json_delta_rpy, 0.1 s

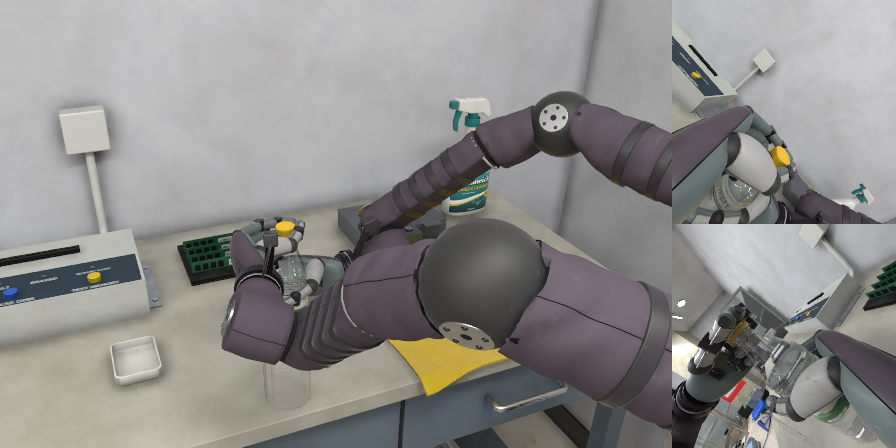R 744 -47 113, 5 100 -1, 100 -5 0, 7, tips 16 21 142, 21 47 137, 4 39 136, -12 45 135, -27 61 120. L 735 -112 213, -19 -98 -3, -98 19 0, 0, tips 15 -36 137, 16 -49 137, 7 -41 67, -9 -36 58, -23 -36 52. Camera 330 684 682, 34 -82 -46, -92 -39 0

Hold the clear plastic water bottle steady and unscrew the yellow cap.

{"right": {"grip": 0.00, "little": {"little_x": 1.0, "little_y": 0.2, "little_z": -0.4}}, "left": {"position": {"x": 1.0, "y": -0.4, "z": 0.1}, "rotation": {"roll": -0.1, "pitch": 0.1, "yaw": 3.6}}}
